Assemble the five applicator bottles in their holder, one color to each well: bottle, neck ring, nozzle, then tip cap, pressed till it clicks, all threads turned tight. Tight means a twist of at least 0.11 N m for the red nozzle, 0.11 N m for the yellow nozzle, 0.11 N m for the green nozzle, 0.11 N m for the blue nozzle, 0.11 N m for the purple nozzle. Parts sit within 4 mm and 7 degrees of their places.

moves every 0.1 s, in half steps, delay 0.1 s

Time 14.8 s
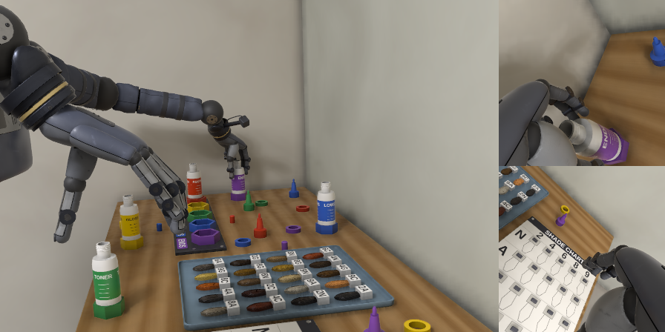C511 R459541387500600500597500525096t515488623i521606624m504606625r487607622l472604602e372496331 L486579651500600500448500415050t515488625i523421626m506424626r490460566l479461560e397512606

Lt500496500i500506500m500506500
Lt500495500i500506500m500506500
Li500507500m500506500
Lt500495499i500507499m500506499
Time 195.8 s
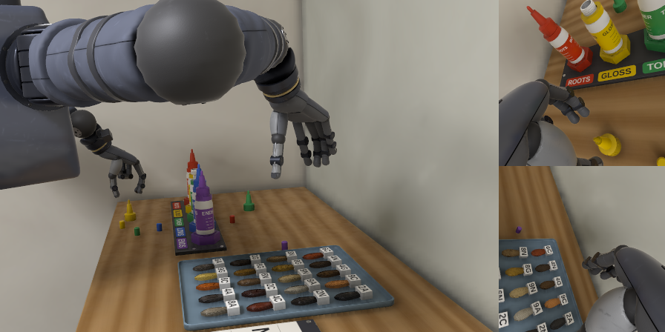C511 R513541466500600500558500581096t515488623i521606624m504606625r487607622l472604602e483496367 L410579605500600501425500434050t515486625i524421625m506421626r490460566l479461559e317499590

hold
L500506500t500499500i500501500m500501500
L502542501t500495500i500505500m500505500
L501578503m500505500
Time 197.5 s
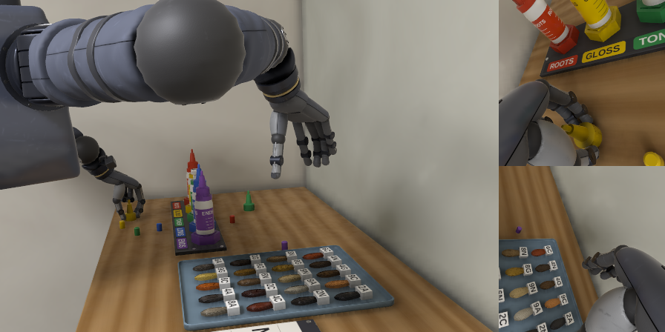C511 R513541466500600500558500581096t515488623i521606624m504606625r487607622l472604602e483496367 L410595605500600500427500432022t515472624i524435625m506435625r490460563l479461557e324502594

L529422503500462500500i498512497
L545418505500462500500t502477493r500500497l500500498
L558422510500462500500
L568430512499462502500r500499497l500500498e581494536
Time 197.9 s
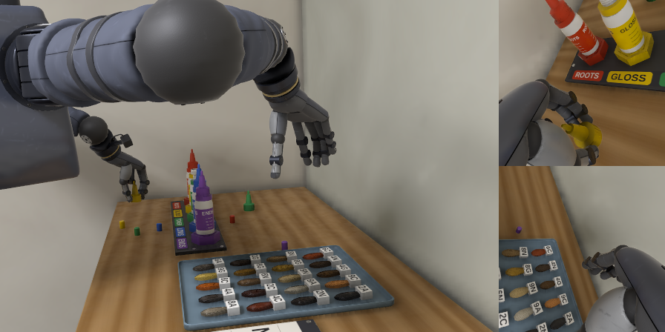C511 R513541466500600500558500581096t515488623i521606624m504606625r487607622l472604602e483496367 L417579606501600500447500415022t515472624i524435625m506435625r490460560l479460554e331502597

L575438512499462502500e598492536
L579442511500462500500e606490530
L584450511502462501500r500499499l500499499e613490524
L587454512502462501500e618492516
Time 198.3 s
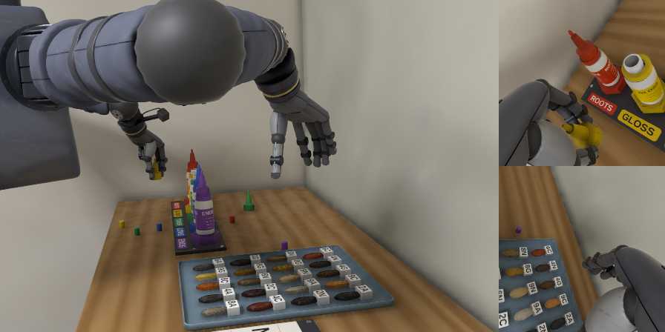C511 R513541466500600500558500581096t515488623i521606624m504606625r487607622l472604602e483497367 L434565608500600500474500403022t515472624i524435625m506435625r490459557l479460552e353500604

L587464512500462500500e617490507
L584476511500462500500r499499499l500499499
L565492508500462500500
L545506507500466500500
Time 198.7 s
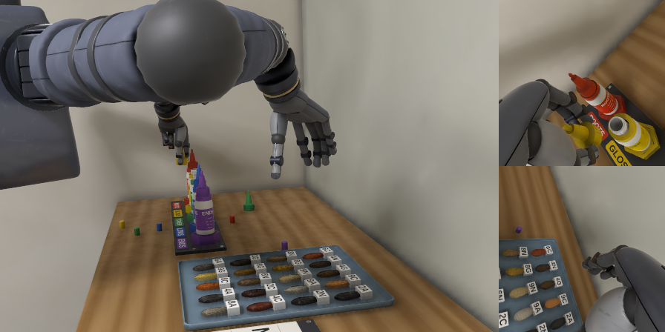C511 R513541466500600500558500581096t515488623i521606624m504606625r487607622l472604602e483497367 L452559611500600500502500400022t515472624i524435625m506435625r490458556l478459551e377499604

L522508504502478501500
hold
hold
hold
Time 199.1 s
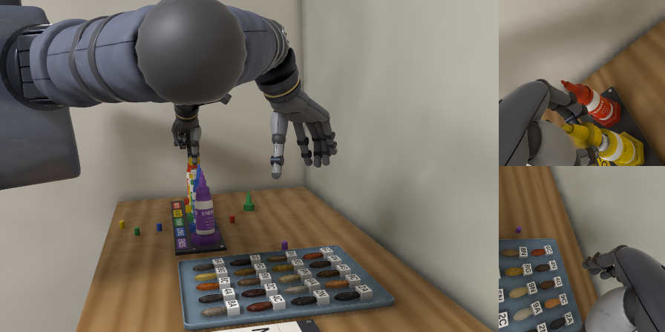C511 R513541466500600500558500581096t515488623i521606624m504606625r487607622l472604602e483497367 L456560611500600500516500401022t515472624i524435625m506435625r490458556l478458551e382500603

hold
L500504500
L501510498
L499512497
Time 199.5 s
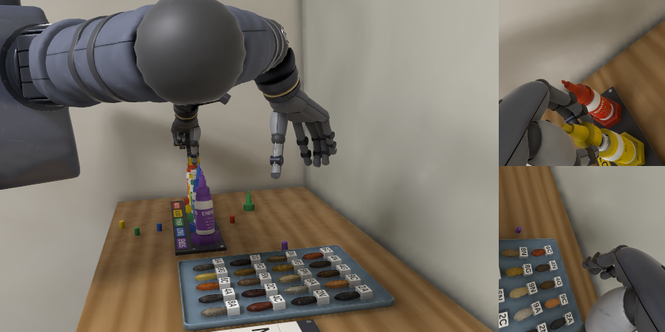C511 R513541466500600500558500581096t515488623i521606624m504606625r487607622l472604602e483497367 L456560611500600500516500401022t515472624i524435625m506435625r490458556l478458551e382500603

L498512499
L500512500
L500512500
L500512500
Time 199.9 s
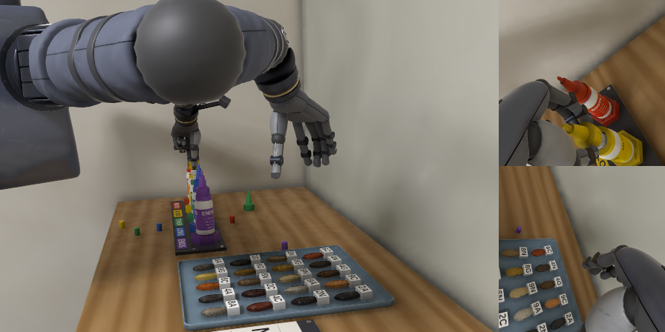C511 R513541466500600500558500581096t515488623i521606624m504606625r487607622l472604602e483497367 L456563611500600500516500401022t515472624i524435625m506435625r490458556l478458551e382502603

L500510500
L500510500
hold
hold
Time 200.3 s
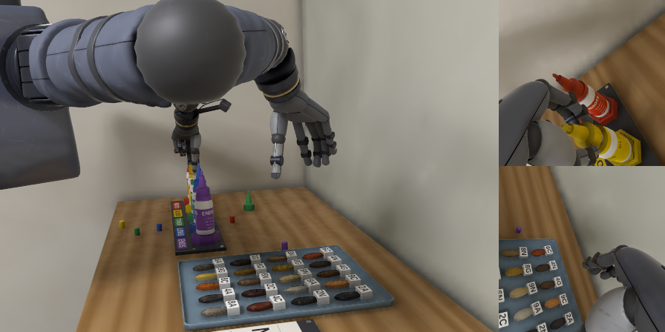C511 R513541466500600500558500581096t515488623i521606624m504606625r487607622l472604602e483496367 L456565611500600501516501401022t515472624i524435625m506436625r490458556l478458551e382503603

hold
hold
L500504500498542499500t501478493r500499500
L500504500498586499500e427486512
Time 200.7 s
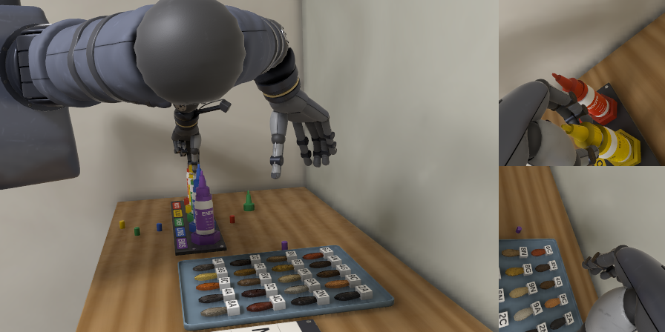C511 R514541466500600500558500581096t515488623i521606624m504606625r487607622l472604602e483496367 L457565611500600500504500400022t515472624i524435625m506436625r490458556l478458551e380502603

L496504500500604500500t501479494i499511497m500510497
L497504501500604500500t501480494
L498504499500602500500
L498504499498600499500i498510497m499510496e434486498
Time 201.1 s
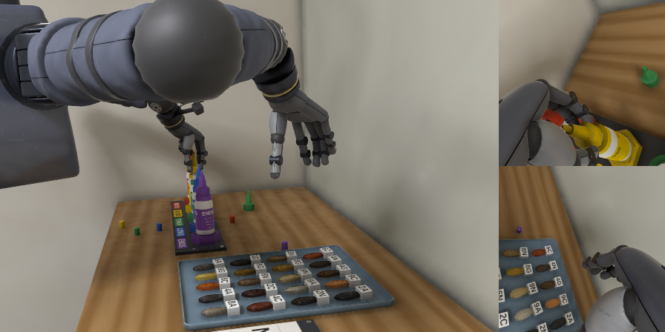C511 R513541466500600500558500581096t515488623i521606624m504606625r487607622l472604602e483496367 L456565611500600500435500424022t515473624i525435625m507436625r490457556l478458551e362500605

L498504499498590499500e458472499
Re500498500 L498504499498576499500e481464499
L498504499500568500500
L499504502500566500500
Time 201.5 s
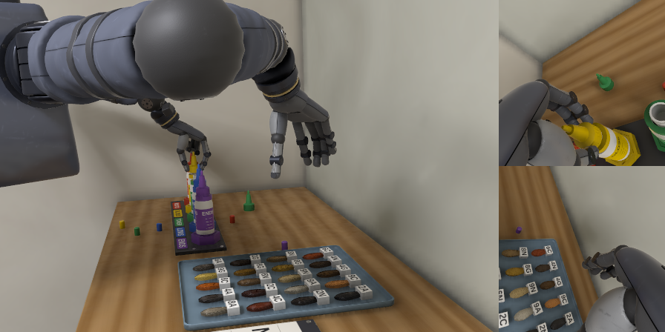C511 R513541466500600500558500581096t515488623i521606624m504606625r487607622l472604602e483496367 L456565611499600500404499473022t515473624i524435625m505436625r490457556l478458551e356494604

L499504502500564500500
L499504502500564500500
L497504501498568499500
L498504499498574499500
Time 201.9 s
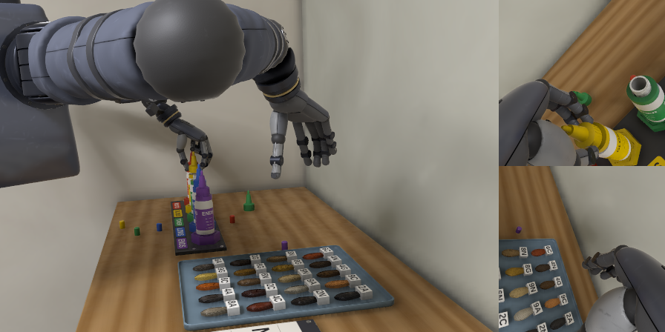C511 R513541466500600500558500581096t515488623i521606624m504606625r487607622l472604602e483496367 L456565611500600500402500521022t515473624i524435625m505436625r490457556l478458551e358497605

L500504500500580500500e551522502
L500504500500590500500
L500504500499598502500
L500504500499604502500e606518487
